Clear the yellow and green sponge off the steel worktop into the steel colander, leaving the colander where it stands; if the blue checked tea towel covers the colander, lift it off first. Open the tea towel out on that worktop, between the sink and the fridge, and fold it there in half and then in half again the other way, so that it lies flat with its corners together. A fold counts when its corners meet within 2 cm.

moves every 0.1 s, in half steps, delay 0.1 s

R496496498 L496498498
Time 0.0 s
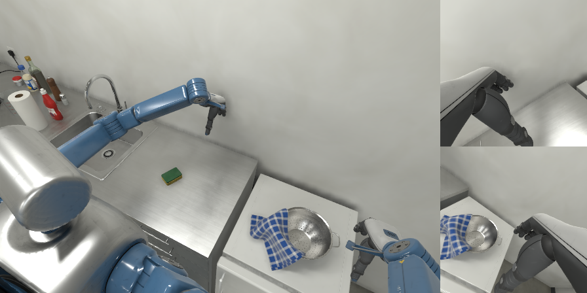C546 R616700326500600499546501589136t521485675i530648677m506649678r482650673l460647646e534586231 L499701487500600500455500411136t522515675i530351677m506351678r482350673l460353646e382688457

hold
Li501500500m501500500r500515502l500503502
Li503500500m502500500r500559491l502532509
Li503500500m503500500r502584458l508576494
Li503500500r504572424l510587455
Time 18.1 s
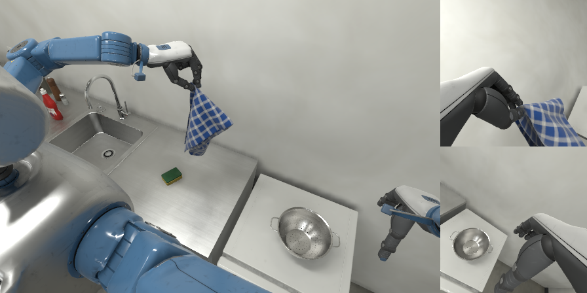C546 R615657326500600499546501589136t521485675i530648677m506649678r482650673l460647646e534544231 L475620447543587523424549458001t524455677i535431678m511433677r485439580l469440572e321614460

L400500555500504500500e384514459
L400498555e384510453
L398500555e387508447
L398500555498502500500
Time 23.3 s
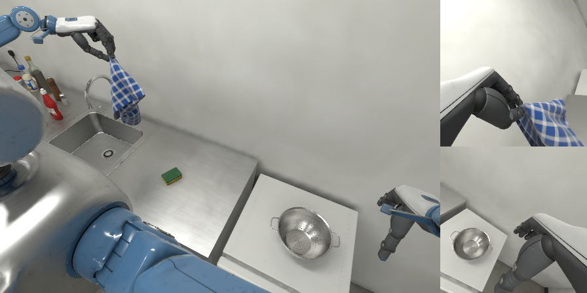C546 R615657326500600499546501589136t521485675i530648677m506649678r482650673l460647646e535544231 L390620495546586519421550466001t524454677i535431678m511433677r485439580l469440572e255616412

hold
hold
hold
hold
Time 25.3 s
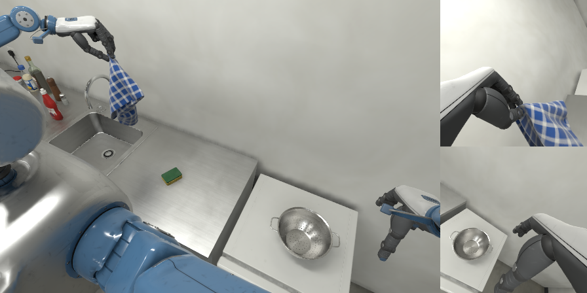C546 R615657326500600499546501589136t521484675i534648677m509649678r486556596l470555589e535544231 L390620495546586519421550466001t524454677i535431678m511433677r485439580l469440572e255616412

Rl501500498
hold
R498500498
R498502500
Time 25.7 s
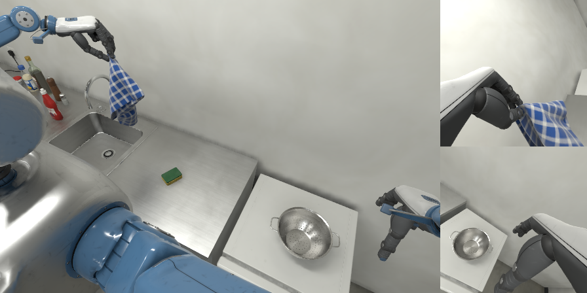C546 R615657326500600499546501589136t521484675i534648677m509649678r486557594l470556585e535544231 L390620495546586519421550466001t524454677i535431678m511433677r485439580l469440572e255616412

R496506502502500500500
R496508504504498500500
R496512506504498500500
R496516510504498502500
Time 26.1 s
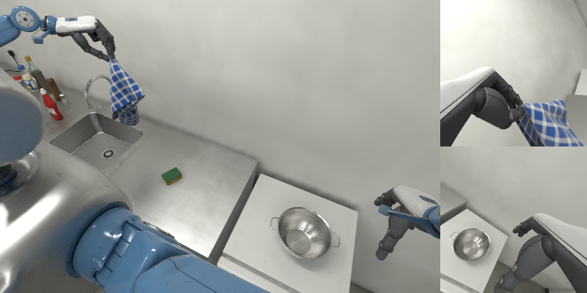C546 R615658327500600500545500589136t521484675i534648677m509649678r486557594l470556585e536545230 L390620495546586519421550466001t524454677i535431678m511433677r485439580l469440572e255616412

R495520512506498502500
R493522514508498502500
R493524516508498500500
R491530518508498500500
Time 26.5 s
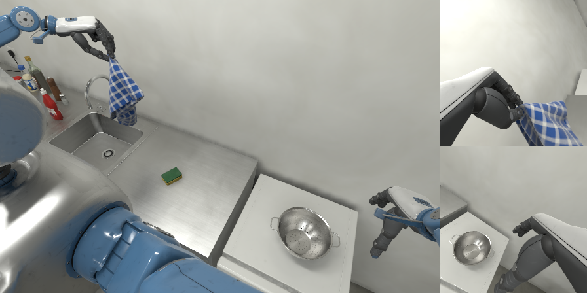C546 R614663330499600504544497590136t521484675i534648677m509649678r486557594l470556585e539550229 L390620495546586519421550466001t524454677i535431678m511433677r485439580l469440572e255616412

R489532523508498502500e526524505
R487534525508498502500e528528507
R489536527510498502500e528534503
R485538529510496502500e530542499 L498498498
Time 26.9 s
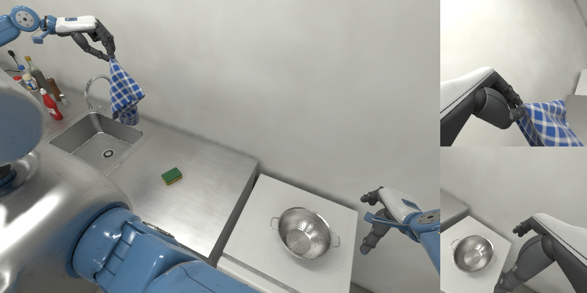C546 R613670336498599510543492590136t521484675i534648677m509649678r486557594l470556585e544555229 L390620495546586519421550466001t524454677i535431678m511433677r485439580l469440572e255616412

R483540531510496502500e532546498
R482542533512498501500e532548500
R480546537512498501500
R478546539512498501500
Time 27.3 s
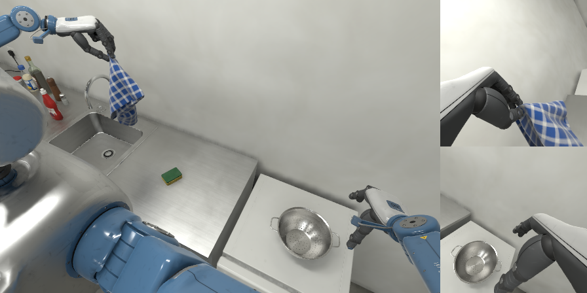C546 R609679343496598517541486590136t521484675i534648677m509649678r486557594l470556585e550565228 L390620495546586519421550466001t524454677i535431678m511433677r485439580l469440572e255616412

R474546541512498501500
R470548543512498501500
R468548546512500501500
R466550548512500501500
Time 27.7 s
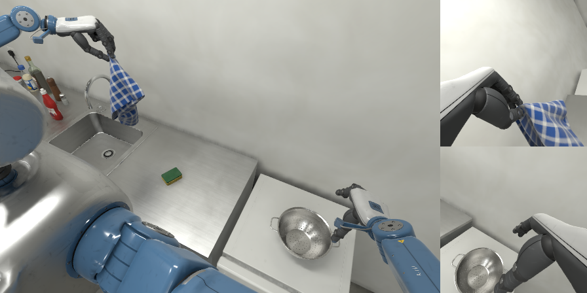C546 R604690353494597525539479590136t521484675i534648677m509649678r486557594l470556585e557577228 L390620495546586519421550466001t524454677i535431678m511433677r485439580l469440572e255617412

R462550550512500501500
R458550552510500502500
R454550552510498502500
R451550554510498502500
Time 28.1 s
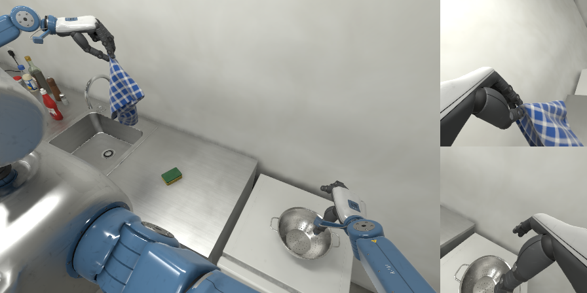C546 R596701364492594533540473588136t521484675i534648677m509649678r486557594l470556585e563591231 L390620495546586519421550466001t524454677i535431678m511433677r485439580l469440572e255617412

R449550555510500502500e529576527
R445550555508500504500e527578529
R439548557508500504500e526582533
R435546557506500502500e524582533
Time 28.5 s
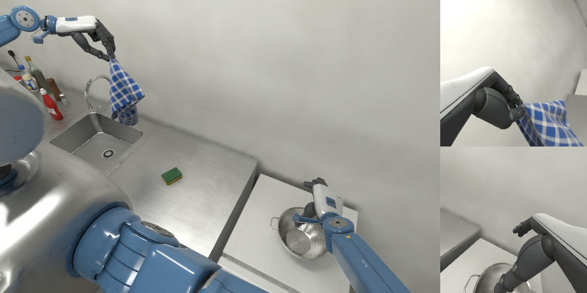C546 R584714379489591539540468586136t521484675i534648677m509649678r486557594l470556585e570610237 L390620495546586519421550466001t524454677i535431678m511433677r485439580l469440572e254616412

R431546557506500502500
R427544558506500504500
R423542556504498504500
R418540554
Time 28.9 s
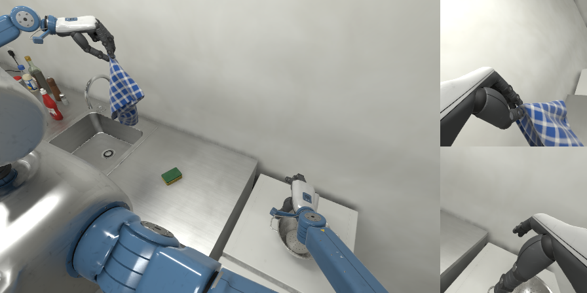C546 R571723390487590542540466585136t521484675i534648677m509649678r486557594l470556585e573623243 L390620495546586519421550466001t524454677i535431678m511433677r485439580l469440572e254616412

R414536554502498502500
R412534554502496502500e507578556
R410532552500496502500e505574558
R410528550500496502500e501572560
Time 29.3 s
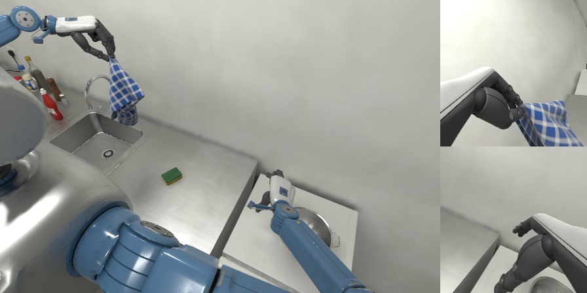C546 R553732402484589543539466585136t521484675i534648677m509649678r486557594l470556585e575640253 L390620495546587519421550466001t524454677i535431678m511433677r485439580l469440572e254616412

R408528546498494500500
R412524546498492498500
R414524546496492498500
R420522546494492496500
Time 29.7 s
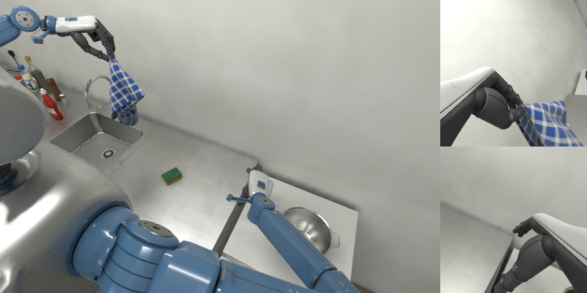C546 R531739414482590540535468588136t521484675i534648677m509649678r486557594l470556585e574658269 L390620495546587519421550466001t524454677i535431678m511433677r485439580l469440572e254616412

R424518546494490494500e487562567
R428518543494488492500e483560565
R430518541492486492500e481556567
R434514541492484490500e481548571
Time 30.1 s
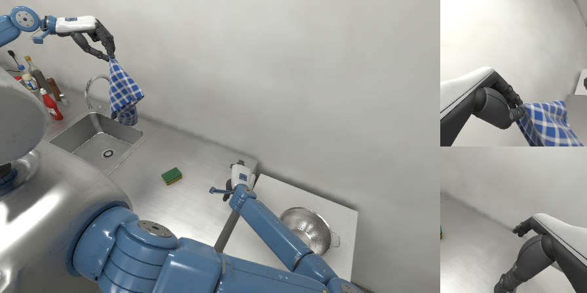C546 R515744424483593534526471592136t521484675i534648677m509649678r486557594l470556585e571670283 L390620495546586519421550466001t524454677i535431678m511433677r485439580l469440572e254616412

R438514541492484490500e479544571
R440512541492482490500e477540569
R438508537492480490500e475536569
R438506535492480490500e475534569
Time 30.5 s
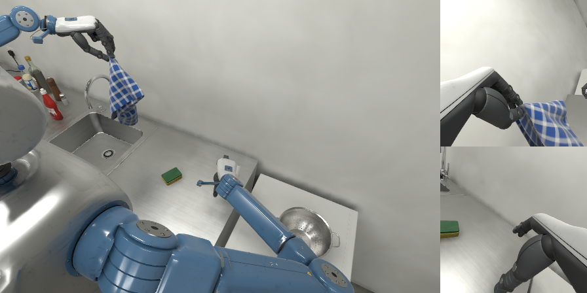C546 R503747432486596526514476596136t521484675i534648677m509649678r486557594l470556585e567677294 L390620496546586519421550466001t524454677i535431678m511433677r485439580l469440572e254616412

R437502533494478490500e473530567
R437500531494478490500e473528565
R437498527494476492500e473524563
R437498523494476492500e471522561
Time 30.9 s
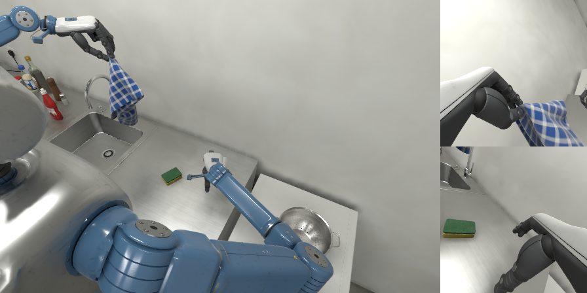C546 R487749440490598517494483598136t521484675i534648677m509649678r486557594l470556585e560684311 L390620496546586519421550466001t524454677i535431678m511433677r485439580l469440572e254616412

R439494523494476494500e471518559
R437492519494478494500e471516557
R441490517496478494500e471514555
R441488515498476494500e472512551
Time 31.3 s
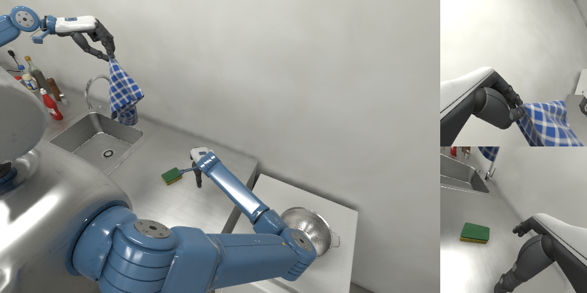C546 R474748445493599510476489596136t521484675i534648677m509649678r486557594l470556585e554688323 L390620496546586519421550466001t524454677i535431678m511433677r485439580l469440572e254616412

R444490511498478496500e472510549
R446488509498478496500e472508545
R450486508498480498500e474506543
R452486508498480498500e474506541
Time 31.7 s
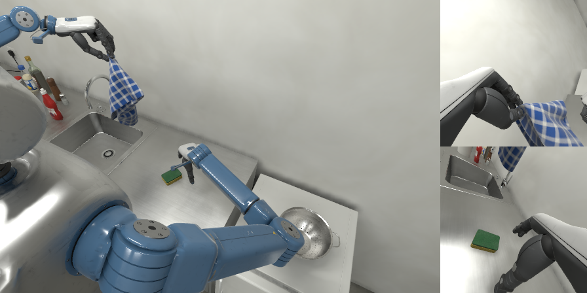C546 R463747447495600507461492592136t521484675i534648677m509649678r486557594l470556585e550689330 L390620496546586519421550466001t524454677i535431678m511433677r485439580l469440572e254616412

R456488506498482498500e476506537
R460486504500482498500e478504533
R464488502500484498500e479502531
R468488502500486500500e481502527
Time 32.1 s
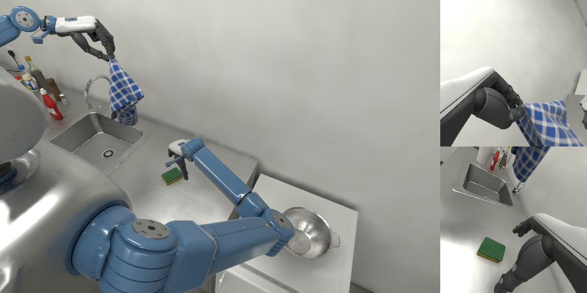C546 R454744449496600505448494585136t521484675i534648677m509649678r486557594l470556585e545690337 L390620496546586519421550466001t524454677i535431678m511433677r485439580l469440572e254616412

R472488501500488500500e483502525
R478490499500490500500e485502523
R480492499500492500500e487500519
R484492497500494500500e489500517
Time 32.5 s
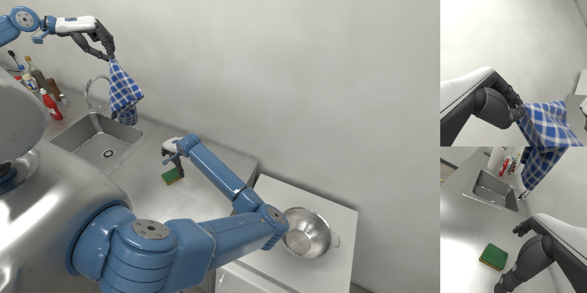C546 R447743450496600504440495580136t521484675i534648677m509649678r486557594l470556585e542691342 L390620495546586519421550466001t524454677i535431678m511433677r485439580l469440572e254616412

R490494496500494500500e491500512
R494496496
R498496498
hold
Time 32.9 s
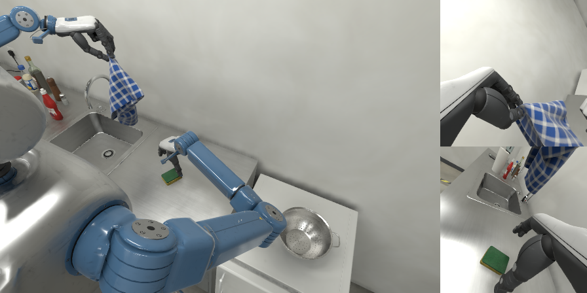C546 R445742450497600504437495577136t521484675i534648677m509649678r486557594l470556585e541691344 L390620496546586519421550466001t524454677i535431678m511433677r485439580l469440572e254616412

hold
hold
hold
R502496494
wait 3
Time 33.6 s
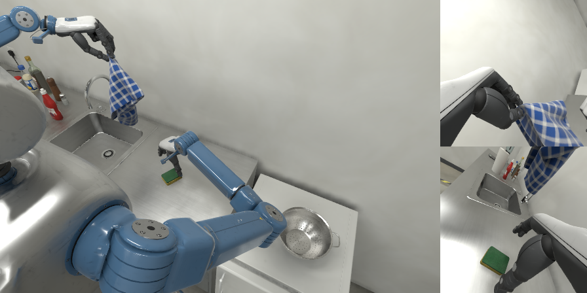C546 R445742450496600504437495578136t521484675i534648677m509649678r486557594l470556585e541691343 L390620496546586519421550466001t524454677i535431678m511433677r485439580l469440572e254616412

R498514498t500502501i500497501m500498500
R496532498t500506502i500494501m500494500
R496544496500502500500t500509501i500491500m500491500
R496544498t500510501i500491500m500489500
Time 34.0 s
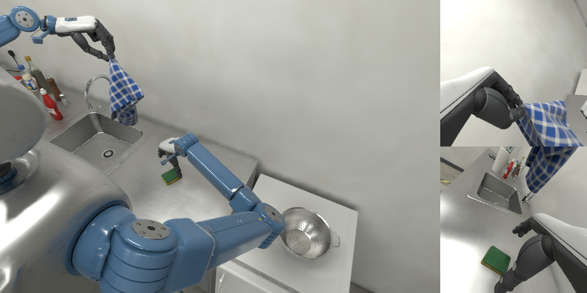C546 R444745450496600503437495577136t521486676i534644679m509647678r486557594l470556585e540692343 L390620495546586519421550466001t524454677i535431678m511433677r485439580l469440572e254616412

R494546498502502500500t500510500m500489500
R496546498t500510500i500495499m500489500
R498544498502504500500t500511500i500493500m500489500
R498540498t500511500i500490500m500489500
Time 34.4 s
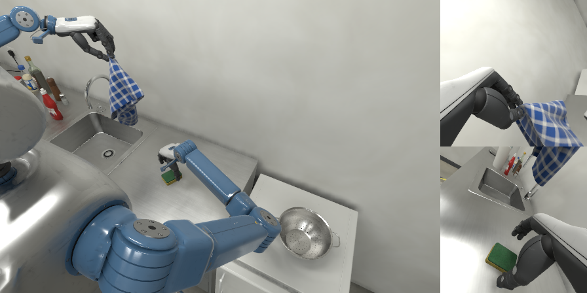C546 R443755450496600504438495578112t522500677i534634678m509633678r486557594l470556585e536696341 L390620495546586519421550466001t524454677i535431678m511433677r485439580l469440572e254616412

R498536496t500510500i500489500m500489500
R500530498t500510500i500490500m500489500
R500528496t500508500i500491500m500495500
R500524496t500502500i500496500m500496500
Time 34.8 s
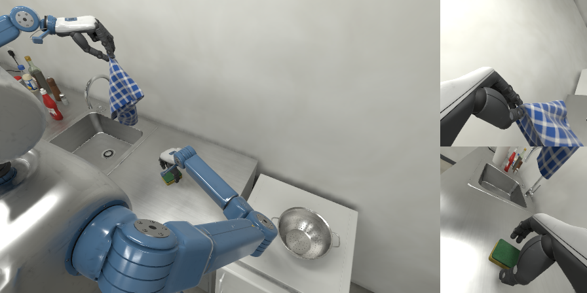C546 R443764450497600504439495579086t522513677i534621678m509619678r486557594l470556585e534699340 L390620495546586519421550466001t524454677i535431678m511433677r485439580l469440572e254616412

R500514498t500502500i500496500
Ri500500499m500497500l500500499
Rt500499500i500499500m501500500
R502496496t500502500i500498500m500499500
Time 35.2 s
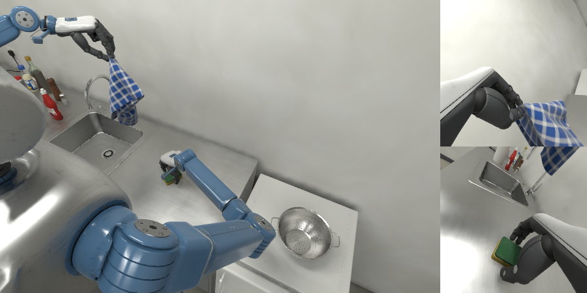C546 R442767450496600504439495579077t522517677i534616678m509615678r486557594l470556585e533701339 L390620495546586519421550466001t524454677i535431678m511433677r485439580l469440572e254616412

Rt500506500i500494500m500496500
Rt500510500i500491500m500492500
Rt500511500i500489500m500489500
Rt500511500i500495500m500494500
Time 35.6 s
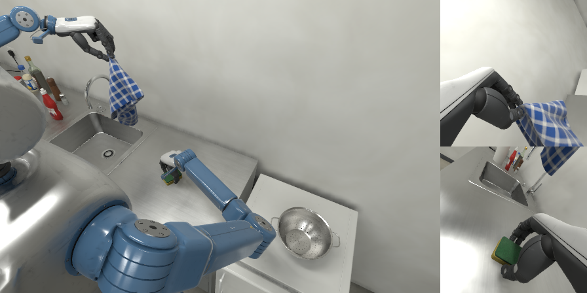C546 R442767450497600504439495579061t522525677i534607678m509607678r486557594l470556584e533701339 L390620495546586519421550466001t524454677i535431678m511433677r485439580l469440572e254616412

Rt500503499m500498499r500500499
Rt500509498i500495499m500495499r500500496l501500497
Rt500512497i499492499m500493498l501501496
Rr500500496
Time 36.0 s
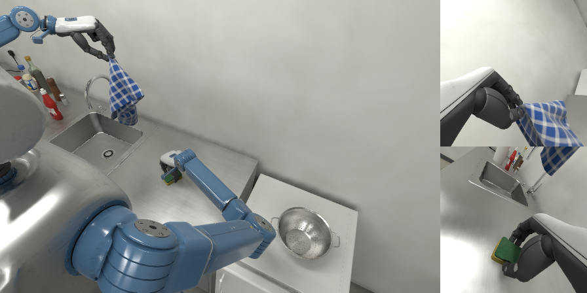C546 R442767450497600504439495579054t522529676i534604678m509604678r486557591l470556583e533701339 L390620495546586519421550466001t524454677i535431678m511433677r485439580l469440572e254616412

Rt501510499m500494499r500500496l501501496
Rt501509499i500495499m500495499r500501496
Ri500495499m500495499r500501496l501501497
Rt500509498i500494499m500495499r500501496l500501497
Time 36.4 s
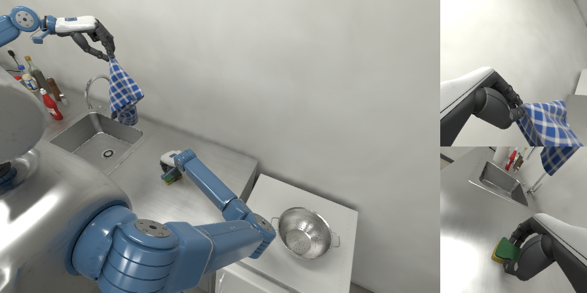C546 R442767450496600504439494579043t522535676i533600677m509600677r486558586l470557578e533701339 L390620495546586519421550466001t524454677i535431678m511433677r485439580l469440572e254616412

R502494498t500508499r500501496l500501497 L504496496
R502480496t500506499r500501496l500501497 L510500500500504502500
R504458496t500505500i500497500m500497500r500501497l500501497 L518504505500506502500
R508430494t500503500r499501497 L524508509500508502500
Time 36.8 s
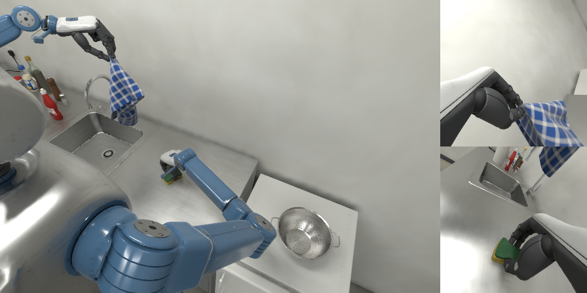C546 R443765450497600504439494579041t522536676i533598677m509599677r486559582l469559574e534700339 L391621496546587519420550467001t524455677i535431678m511433677r485439580l469440572e255617413

R510410492t500502500i500498500m500498500r499502499e527464519 L527510511500510502500e526504535
R519398487t500502500r499501501l501499501 L526510509500510502500
R531396483t500502500i500498500r500500504l501499503 L526508507500508500500
R551410470498506500500t500502500m500498500r500499505l501498505 L526510505500508502500
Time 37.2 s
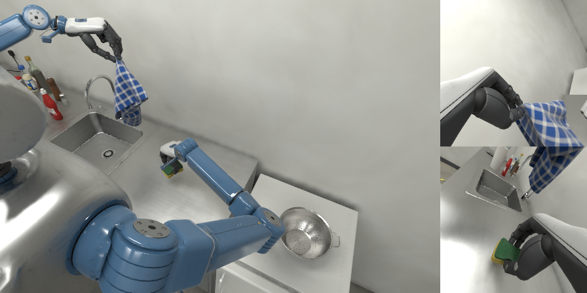C546 R447743448497600505439494579045t521533677i534599678m509599678r486559582l469558574e542692340 L397624499546587515417549473001t524455677i535431678m511433677r485439580l469440572e261618420

R572430459498512500500i500499500r500499505l501498505 L526510505500510502500
R590456452498518500500r500499504l501499504 L526510505500510502500
R598478449498520500500t501503499r500499504l501499503 L526512505500508502500
R600494447498520500500l500500503 L526512505500508502500
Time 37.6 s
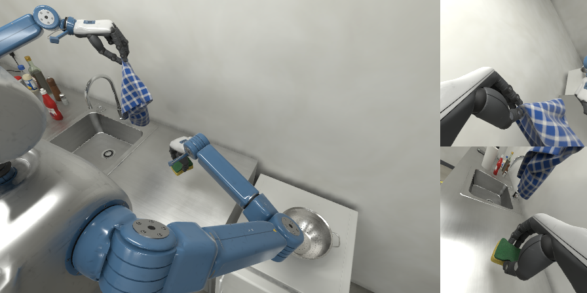C546 R461733441497600505448494585047t521531677i534599678m509599678r486558587l470556579e551688332 L401626501546588511415547478001t525455677i535431678m511433677r485439580l469440572e264619425

R600498447498520500500r500500503 L526512505500508502500
R600500447498520500500r500500502 L526512505500508502500
R600500445498518500500l501500501e542464420 L524514505502508502500
R602500447498518500500t500504500m500498500e540458420 L524514503502508502500
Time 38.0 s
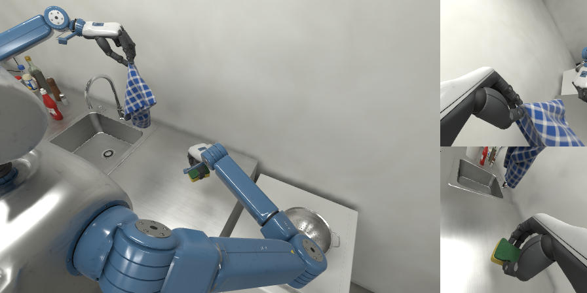C546 R485733429498600506462494592048t521530677i534599678m509599678r486558591l469556582e563681308 L407630503545589508413546484001t525455677i535431678m511433677r485439580l469440572e271621431

R600498447498520500500r500500501 L526514501500506502500
R602500447498520498500 L526514501500506502500
R600500447500518498500l500499501 L526514501500508502500
R600500447500518500500 L524514501500508502500
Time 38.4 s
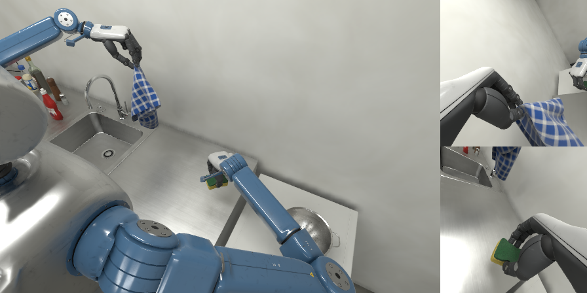C546 R507733418499600506476494597048t521530677i534599678m509600679r486558592l470556583e570672289 L413634504544589506411545489001t525455677i535431678m511433676r485439580l469440572e276623436

R598500447498518500500 L524516499500508502500
R600498447498520500500 L524516499500506502500
R598498447500520500500 L524516501502506502500
R598500447500518498500 L522516501502508504500e533502524
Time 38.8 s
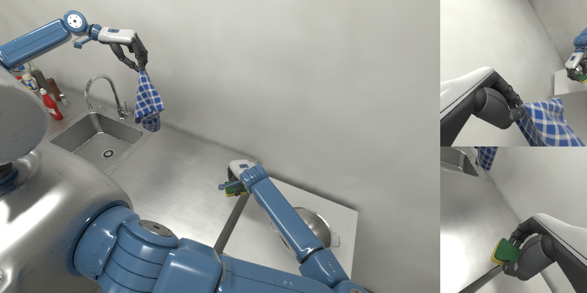C546 R528732407499600506490494599048t521530677i534599678m509600679r486558592l469555583e574660271 L418638505543590504410543494001t525455677i535431678m511433676r485439580l469440572e281625440

R598500447498518498500 L524516499500508502500
R600498449498520500500 L524514499500508502500
R598500447500520500500 L522518501500508502500
R598498449500520498500 L524516501500506502500
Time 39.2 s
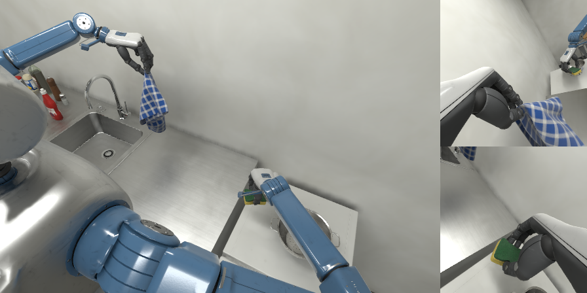C546 R549733397500600506504494600048t521530677i534599678m509600679r486558592l469555583e575646258 L423642505542591501409542499001t525455677i535431678m511433676r485439580l469440572e286626443

R598498447500520498500 L522516501500506502500
R596498447500518500500 L522516499500508502500
R598500447500518500500 L522516499500508502500
R596500449498520498500 L522516501502508502500
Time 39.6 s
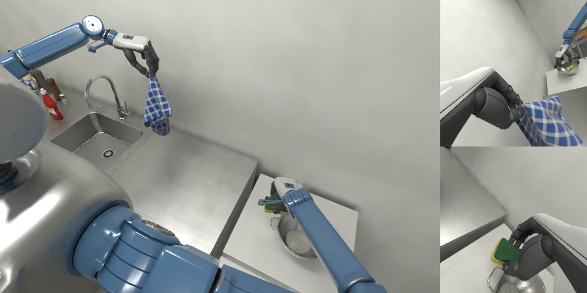C546 R568733388500600506516494599048t521530677i534599678m509600679r486558592l469555583e575636251 L428646505540591499409540503001t525455677i535431678m511433676r485439580l469440572e290627446

R596500449498520498500 L522516501502506502500
R596504449500520498500 L522516501500506502500
R592516452500520500500 L520516501500508502500
R574538458500516500500 L520516501500508502500e535502518
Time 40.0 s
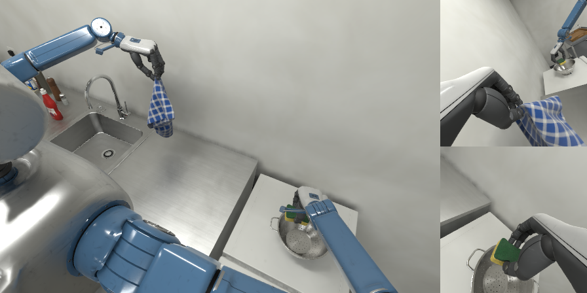C546 R592734376501600505532495595048t521530677i534599678m509600679r486558592l469555583e574625245 L434650506539592497408539509001t525455677i535431678m511433676r485439580l469440572e298630450

R557560469500512498500 L520516503500506502500
R531578481 L522514503500506502500
R514586491 L522516501500508502500
R502590498e501568528 L520518501502508502500
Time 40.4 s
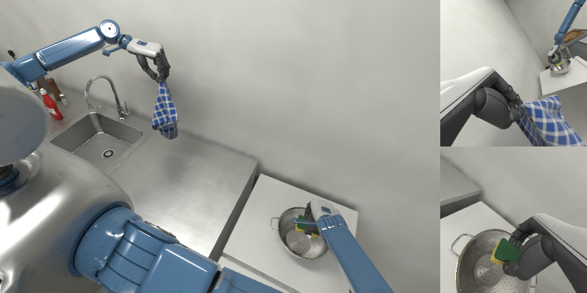C546 R601750371501600505537495593048t521530677i534599678m509600679r486558592l469555583e574632247 L439654507537593494408537514001t525455677i535431678m511433676r485439580l469440572e304631453

R496590500e499566528 L520518501502508502500
R494578502 L520516501500506502500
R494568500 L520516501500506502500
R494554500 L518516501500508502500
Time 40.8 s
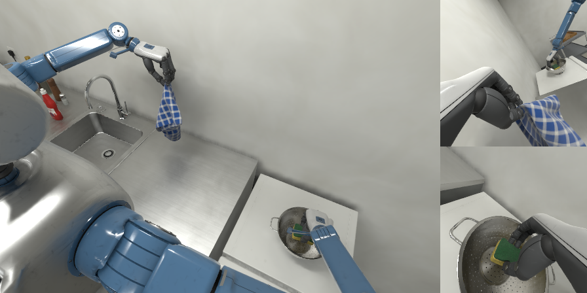C546 R601768371501600505537495593048t521530677i534599678m509600679r486558592l469555583e573644251 L444659507535593493409536519001t525455677i535431678m511433676r485439580l469440572e310632456

R494542500 L518514501500508502500
R496534500 L518512501500506502500
R496530498t500504499 L514510499502504502500
R496516498t500500499i500503500m500503499r500500501 L506506500
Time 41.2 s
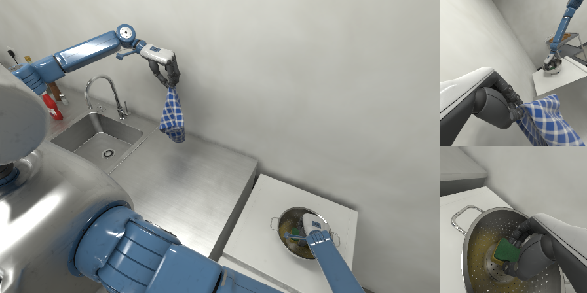C546 R601777371502600505537495593048t521530677i534599678m509600679r486558592l469555583e572651253 L448662508533594491409534523001t525455677i535431678m511433676r485439580l469440572e316633458

R496502498t500492500i500511501m500511500l501500501 L500500498500502500500
Rt500488500i500515500m500515500r500499502
Rt500489500i500513500m499513500
Rr500500501
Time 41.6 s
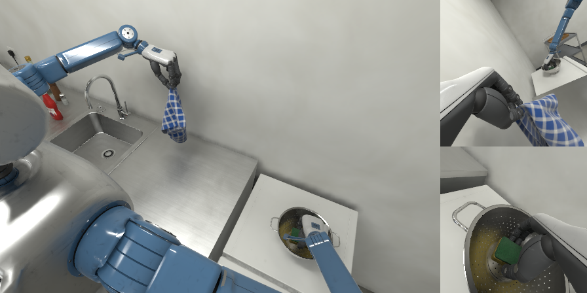C546 R601777371502600505537495593070t521521677i534612679m509612678r486557593l470555584e572651253 L449662508533594491409534524001t525455677i535431678m511433676r485439580l469440572e317634458

hold
hold
Rt501500500
hold
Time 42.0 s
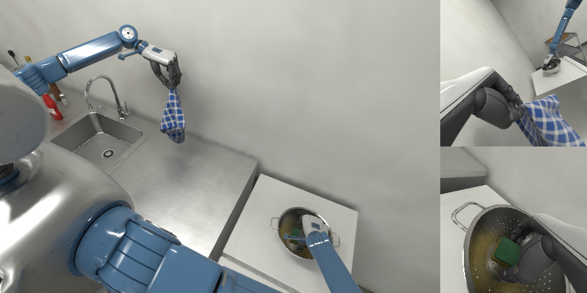C546 R601777371502600505537495593079t521516677i534616678m509617678r486557594l470555584e572651253 L449662508533594491409534524001t525455677i535431678m511433676r485439580l469440572e317634458

hold
hold
hold
hold
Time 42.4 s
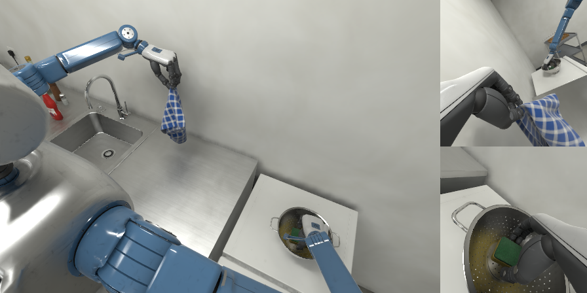C546 R601777371502600505537495593079t522516677i534616678m509617678r486557594l470555584e572651253 L449662508533594491409534524001t525455677i535431678m511433676r485439580l469440572e317634458

R494498498 L494498500
R492496500
hold
hold
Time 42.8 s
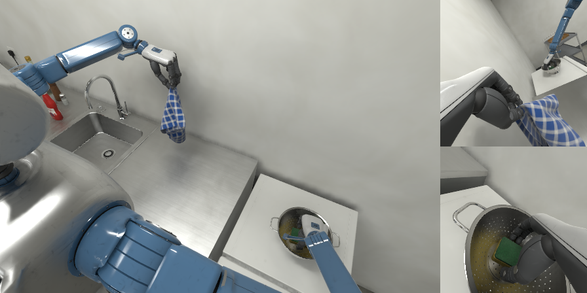C546 R601777372502600505537495593079t522516677i534616678m509617678r486557594l470555584e572651253 L448662508533594491409534524001t525455677i535431678m511433676r485439580l469440572e317634458

hold
hold
hold
hold
hold
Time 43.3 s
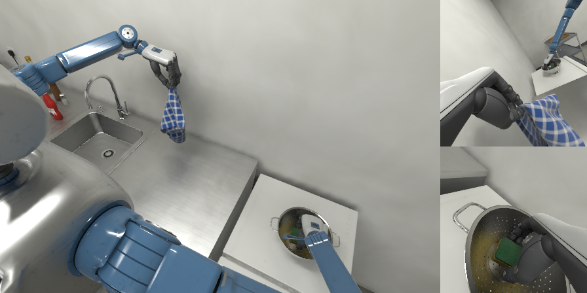C546 R601777372502600505537495593079t522516677i534616678m509617678r486557594l470555584e572651253 L449663508533594491409534524001t525455677i535431678m511433676r485439580l469440572e317634458

hold
hold
R496488498 L501508486
R496478498 L507520470500500502500
R496468498 L512532453502500504500
